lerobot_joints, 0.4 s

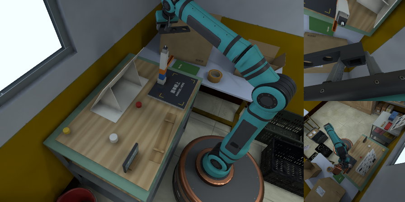R joints 20 -4 81 -17 75 34, 633 -274 429, 33 -42 -85, 80 60 1, 48. Base. Camera 297 618 959, 25 -58 -78, -90 -43 4
{"j1.pos": 19.8, "j2.pos": -4.0, "j3.pos": 81.3, "j4.pos": -17.2, "j5.pos": 75.3, "j6.pos": 33.6, "grip.pos": 43, "forward.pos": 0.0, "left.pos": 0.0, "turn_left.pos": 0.0}

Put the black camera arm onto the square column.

{"j1.pos": 15.9, "j2.pos": -2.3, "j3.pos": 79.3, "j4.pos": -27.3, "j5.pos": 84.9, "j6.pos": 56.0, "grip.pos": 34, "forward.pos": 0.2, "left.pos": 0.2, "turn_left.pos": 0.0}
